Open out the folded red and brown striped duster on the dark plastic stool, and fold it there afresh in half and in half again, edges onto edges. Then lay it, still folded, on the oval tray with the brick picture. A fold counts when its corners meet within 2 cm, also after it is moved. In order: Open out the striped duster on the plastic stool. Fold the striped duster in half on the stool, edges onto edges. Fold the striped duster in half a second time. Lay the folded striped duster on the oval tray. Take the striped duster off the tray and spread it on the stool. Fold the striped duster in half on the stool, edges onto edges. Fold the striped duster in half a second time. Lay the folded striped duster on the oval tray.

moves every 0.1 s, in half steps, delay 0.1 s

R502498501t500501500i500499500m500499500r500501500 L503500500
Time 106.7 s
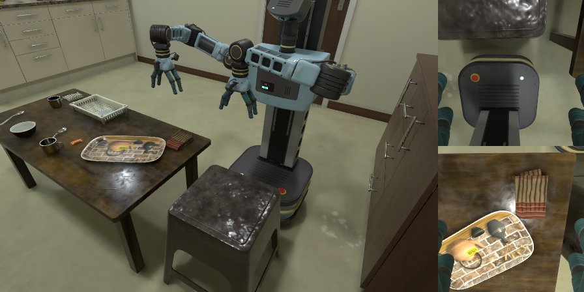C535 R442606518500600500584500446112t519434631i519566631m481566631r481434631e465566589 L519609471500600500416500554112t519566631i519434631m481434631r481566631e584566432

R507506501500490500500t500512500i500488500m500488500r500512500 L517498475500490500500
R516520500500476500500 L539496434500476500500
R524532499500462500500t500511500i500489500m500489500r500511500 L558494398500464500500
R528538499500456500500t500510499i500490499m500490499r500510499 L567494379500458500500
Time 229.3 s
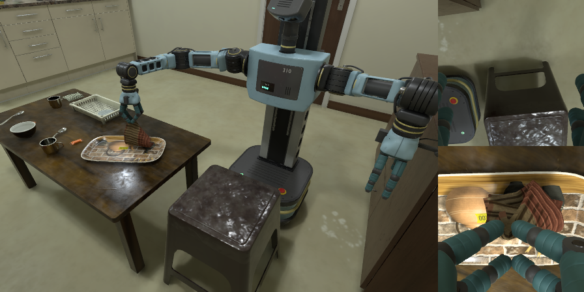C535 R402636505495599488600505493006t519487630i519508629m481508629r481492629e454588571 L606606371500600500439500421112t519566631i519434631m481434631r481566631e652574428

hold
Rm500502501r500498501
Rt500491501i500513501m500513501r500487501
Ri500513501r500487501
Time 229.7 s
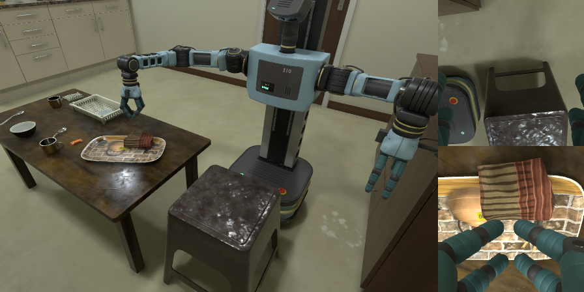C535 R403634506495599488600504493011t519485630i519512630m481512630r481488630e454588571 L606606371500600500439500421112t519566631i519434631m481434631r481566631e652574428

hold
hold
hold
R503500502498504499500t500499500m500501500
R503504512492518494500t500496500i500503500m500503500r500497500
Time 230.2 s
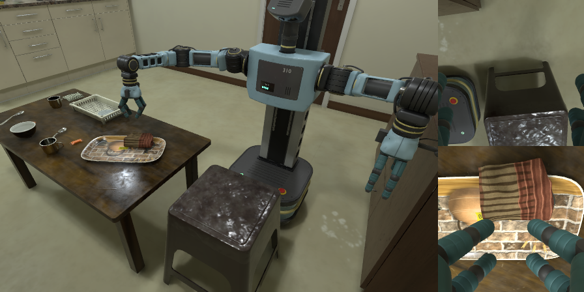C535 R403634506495599488600504493029t519477631i519523631m481523631r481477631e454588571 L606606371500600500439500421112t519566631i519434631m481434631r481566631e652574428

R503508525486536489500r500497500
R503512535481550482500
R503514538479554481500t500499500
R505514539478556480500
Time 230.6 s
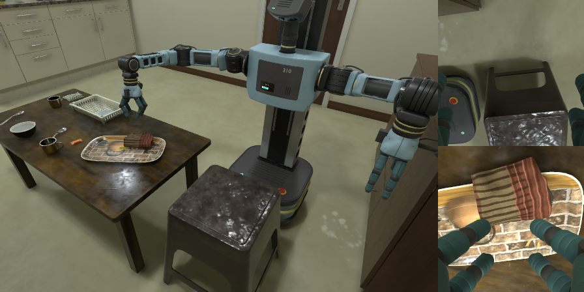C535 R403636510499598480596496473036t519474631i519525631m481525631r481475631e456587578 L606606371500600500439500421112t519566631i519434631m481434631r481566631e652574428

R505514539479556481500
R505514539478556480500
R504514537479554481500
R503516535478554480500
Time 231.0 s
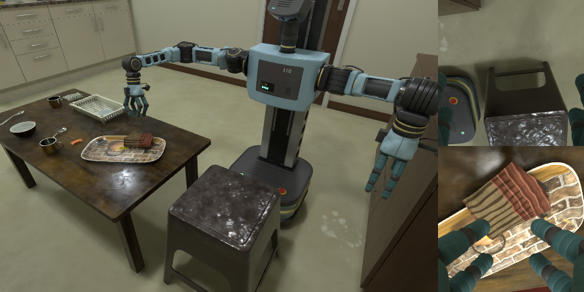C535 R404639517501594466578478441036t519474631i519526631m481526631r481474631e461584586 L606606371500600500439500421112t519566631i519434631m481434631r481566631e652574428

R504518534479554481500
R504516531478556480500
R505518529478556480500e528492539
R505524532477554477500e527494534
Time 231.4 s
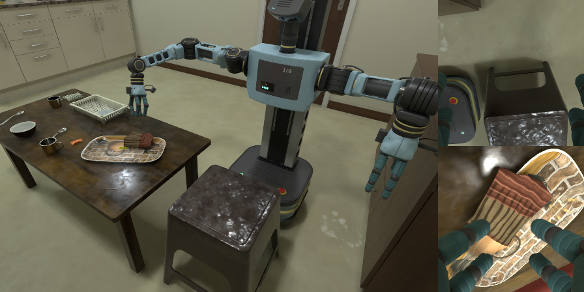C535 R405642521499590456555463425036t519474631i519526631m481526631r481474631e465581593 L606606371500600500439500421112t519566631i519434631m481434631r481566631e652574428

R505532532476550476500
R504544531475548473500
R502548527472546471500
R501554521472546468500
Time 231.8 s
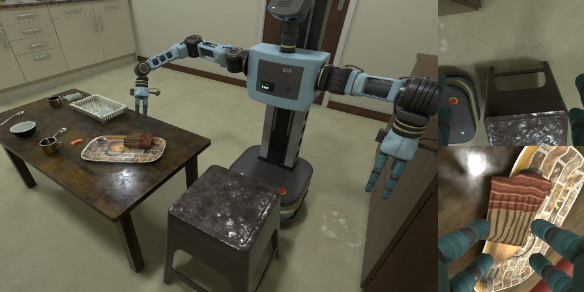C535 R405647526497583444524446419036t519474631i519526631m481526631r481474631e469581597 L606606371500600500439500421112t519566631i519434631m481434631r481566631e652574428

R501552518473544469500
R501536511483530479500
R501518506492516491500
hold
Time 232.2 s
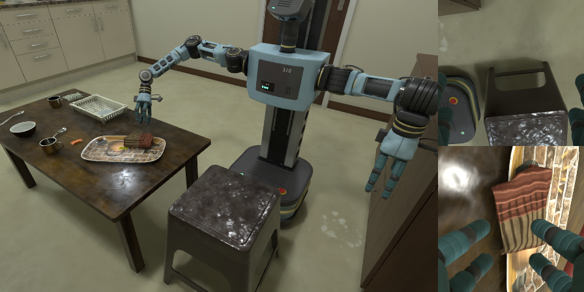C535 R405655528496575434496433425036t519474631i519526631m481526631r481474631e469582598 L606606371500600500439500421112t519566631i519434631m481434631r481566631e652574428

hold
R502498501
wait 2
R503498500
R504498498
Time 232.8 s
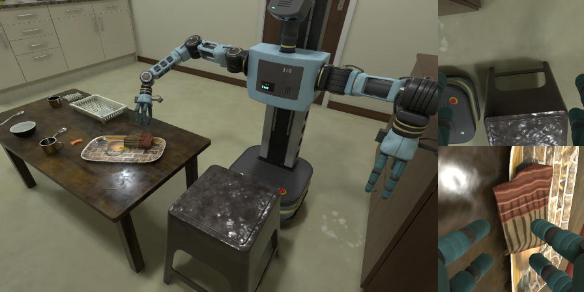C535 R405656528495574433495433426036t519474631i519526631m481526631r481474631e469582598 L606606371500600500439500421112t519566631i519434631m481434631r481566631e652574428

hold
hold
hold
R507516491t500498500i500502500m500502500r500498500
R513534480
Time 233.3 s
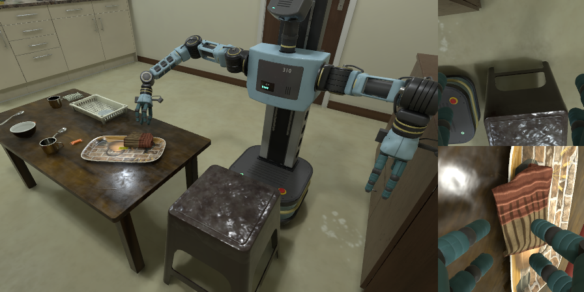C535 R405656528495574433495433426036t519474631i519526631m481526631r481474631e469582598 L606606371500600500439500421112t519566631i519434631m481434631r481566631e652574428

R518548471i500502500m500502500
R519550469
R516540467
R512528466
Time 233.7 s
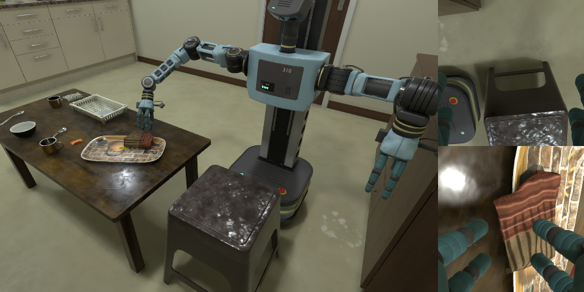C535 R408664523495574433495433426040t519472631i519528631m481528631r481472631e466584595 L606606371500600500439500421112t519566631i519434631m481434631r481566631e652574428

R506514467
R503504467
R499492472
R500484477
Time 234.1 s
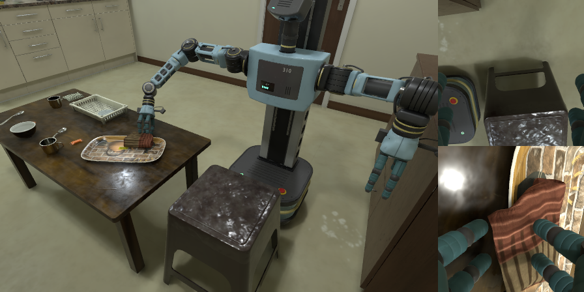C535 R409666517495574433495433426040t519472631i519528631m481528631r481472631e464585592 L606606371500600500439500421112t519566631i519434631m481434631r481566631e652574428

R500478484
R500474490
R500480497
hold
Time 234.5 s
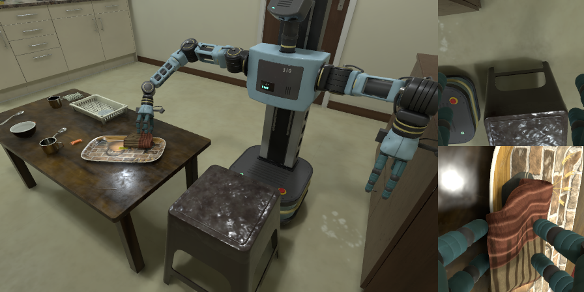C535 R409663515495575434495433426040t519472631i519528631m481528631r481472631e465585593 L606606371500600500439500421112t519566631i519434631m481434631r481566631e652574428

hold
hold
Rt500505500i500495500m500495500r500505500
hold
Rt500505500i500495500r500505500
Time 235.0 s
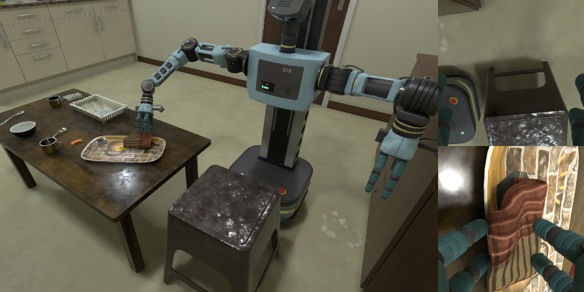C535 R409662515495574433495433426034t519475631i519525631m481525631r481475631e465585593 L606606371500600500439500421112t519566631i519434631m481434631r481566631e652574428

Rt500505500i500495500m500495500r500505500
Rt500505500i500495500m500495500r500505500
Rt500505500i500495500r500505500
Rt500505500i500495500m500496500r500505500
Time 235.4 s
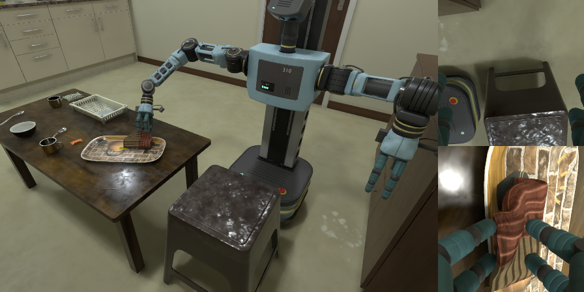C535 R409662515495574433495433426023t519481631i519520631m481520631r481481631e465585593 L606606371500600500439500421112t519566631i519434631m481434631r481566631e652574428

Rt500505500i500495500m500496500r500505500
Rt500505500i500495500m500496500r500505500
Rt500505500i500495500m500496500r500505500
Rt500505500i500495500m500496500r500505500
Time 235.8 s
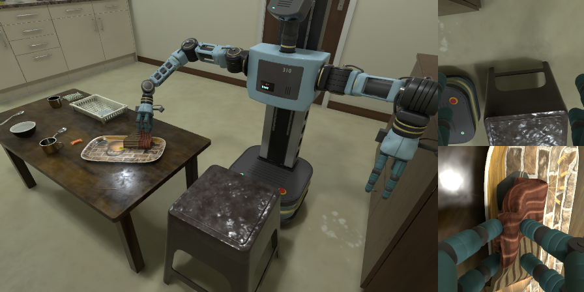C535 R409662515495574433495433426012t519486631i519514631m481516631r481486631e465585593 L606606371500600500439500421112t519566631i519434631m481434631r481566631e652574428

Rt500505500i500495500m500496500r500505500
Rt500505500i500495500m500496500r500505500
Rt500506500i500494500m500496500r500505500
Rt500506499i500494499m500496500r500505500
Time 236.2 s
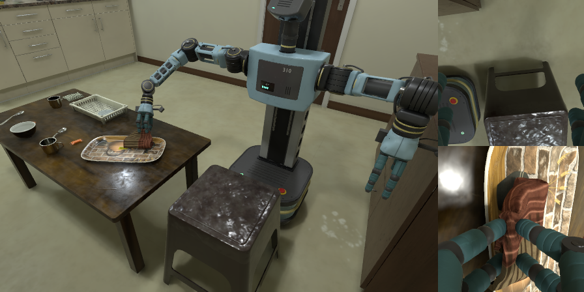C535 R409662515495574433495433426004t519491632i519511633m481511631r481492631e465585593 L606606371500600500439500421112t519566631i519434631m481434631r481566631e652574428

Rt500507499i500493499m500496500r500505500
Rt500503499i500496499m500501500r500506500
Rr500507500
Rt500505498i500494498m500497499r500504499
Rt500515493i500479490m500480491r500517490
Rt500524487i500466479m500466481r500529479
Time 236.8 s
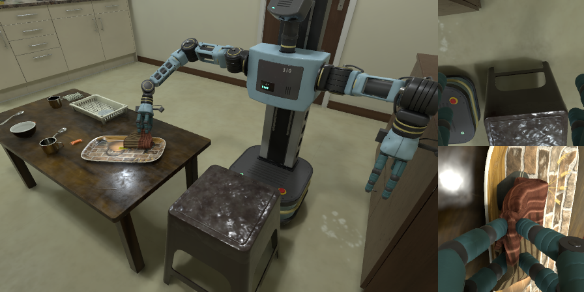C535 R409662515495574433495433426002t519492632i519511633m481512632r481495632e465585593 L606606371500600500439500421112t519566631i519434631m481434631r481566631e652574428

Rt500530481i500458469m500459471r500537469
Rt500529481
Ri500459469
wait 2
R502480494
R501464488
R500450480
R500450474498500499500
